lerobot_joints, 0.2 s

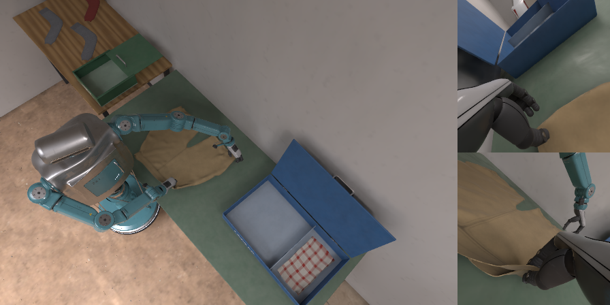R joints 72 -12 -108 68 75 -25 1, 347 236 34, -4 14 -99, 9 99 14, 0, tips 15 37 125, 21 51 126, 8 50 125. L joints 46 56 -33 38 85 -47 -36, 517 620 47, -3 -1 -100, -100 -4 3, 35, tips 15 -22 124, 21 -72 125, 4 -72 125. Torso joints 340. Base. Camera 920 -26 1827, -23 34 -91, 76 65 4
{"right_j1.pos": 71.9, "right_j2.pos": -11.5, "right_j3.pos": -107.8, "right_j4.pos": 68.2, "right_j5.pos": 74.5, "right_j6.pos": -25.4, "right_j7.pos": 0.5, "right_grip.pos": 0, "right_thumb_x.pos": 14.8, "right_thumb_y.pos": 37.2, "right_thumb_z.pos": 125.1, "right_index_x.pos": 20.9, "right_index_y.pos": 50.6, "right_index_z.pos": 125.7, "right_middle_x.pos": 7.7, "right_middle_y.pos": 50.3, "right_middle_z.pos": 125.3, "left_j1.pos": 46.1, "left_j2.pos": 55.7, "left_j3.pos": -32.5, "left_j4.pos": 38.0, "left_j5.pos": 84.8, "left_j6.pos": -47.4, "left_j7.pos": -36.1, "left_grip.pos": 37, "left_thumb_x.pos": 15.1, "left_thumb_y.pos": -21.5, "left_thumb_z.pos": 124.0, "left_index_x.pos": 21.3, "left_index_y.pos": -72.0, "left_index_z.pos": 125.4, "left_middle_x.pos": 4.1, "left_middle_y.pos": -71.9, "left_middle_z.pos": 125.0, "t1.pos": 340.3, "forward.pos": 0.0, "left.pos": 0.0, "turn_left.pos": 0.0}

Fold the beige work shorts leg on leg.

{"right_j1.pos": 71.9, "right_j2.pos": -11.5, "right_j3.pos": -107.8, "right_j4.pos": 68.2, "right_j5.pos": 74.6, "right_j6.pos": -25.4, "right_j7.pos": 0.5, "right_grip.pos": 0, "right_thumb_x.pos": 19.4, "right_thumb_y.pos": 71.2, "right_thumb_z.pos": 109.1, "right_index_x.pos": 18.9, "right_index_y.pos": 28.2, "right_index_z.pos": 114.8, "right_middle_x.pos": 5.0, "right_middle_y.pos": 40.2, "right_middle_z.pos": 119.3, "left_j1.pos": 45.9, "left_j2.pos": 55.9, "left_j3.pos": -32.5, "left_j4.pos": 38.3, "left_j5.pos": 84.9, "left_j6.pos": -47.3, "left_j7.pos": -36.2, "left_grip.pos": 38, "left_thumb_x.pos": 15.3, "left_thumb_y.pos": -21.3, "left_thumb_z.pos": 124.0, "left_index_x.pos": 21.2, "left_index_y.pos": -72.8, "left_index_z.pos": 125.0, "left_middle_x.pos": 4.1, "left_middle_y.pos": -72.5, "left_middle_z.pos": 125.1, "t1.pos": 340.3, "forward.pos": 0.0, "left.pos": 0.0, "turn_left.pos": 0.0}
